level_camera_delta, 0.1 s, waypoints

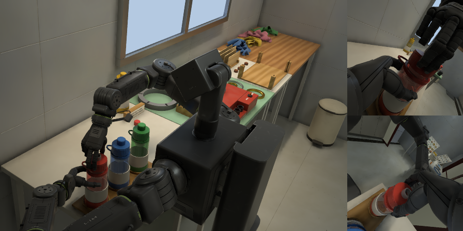R -148 745 909, 0 100 0, -26 0 -97, 55, tips 12 5 105, 20 73 106, 5 73 105, -8 33 54, -18 33 48. L -155 812 906, 85 31 43, 45 0 -89, 61, tips 12 -2 105, 20 -77 106, 5 -76 106, -9 -36 47, -18 -35 43. Base. Camera 1736, 7 51 86, 99 -13 0

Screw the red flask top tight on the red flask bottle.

R500500499500600500485t503532494i499484498m500485497r500500497l500500497 L501501501500500500486t501469496i499515500m500514498r501501500l501501501 B500500500
